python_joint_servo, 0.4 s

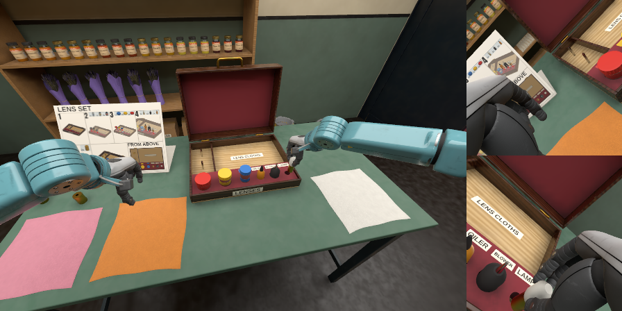R joints 90 48 -102 89 -124 48 -125, 594 -270 133, 0 1 -100, 100 4 0, 18, tips 15 30 124, 21 63 125, 4 63 126. L joints 58 57 -55 130 44 -87 62, 450 231 202, 0 0 -100, -100 0 0, 38, tips 15 -10 124, 15 -83 125, 6 -44 74. Torso joints 372. Base. Head -5 42. Camera 131 -7 595, 74 -6 -67, -9 -100 0
right.servo_j([1.568, 0.838, -1.789, 1.547, -2.159, 0.832, -2.180])
right.gripper.move(0.018)
right.move_thumb(0.015, 0.030, 0.124)
right.move_index(0.021, 0.063, 0.125)
right.move_middle(0.004, 0.063, 0.126)
left.servo_j([1.004, 0.994, -0.952, 2.268, 0.760, -1.525, 1.077])
left.gripper.move(0.038)
left.move_thumb(0.015, -0.010, 0.124)
left.move_index(0.015, -0.083, 0.125)
left.move_middle(0.006, -0.044, 0.074)
torso.move(0.372)
base.move(0.000, 0.000, 0.000)
head.move(-0.086, 0.734)

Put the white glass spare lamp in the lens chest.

right.servo_j([1.522, 0.759, -1.792, 1.375, -2.106, 0.747, -2.289])
right.gripper.move(0.003)
right.move_thumb(0.016, 0.039, 0.122)
right.move_index(0.021, 0.058, 0.124)
right.move_middle(0.004, 0.059, 0.124)
left.move_thumb(0.015, -0.011, 0.124)
head.move(-0.084, 0.733)
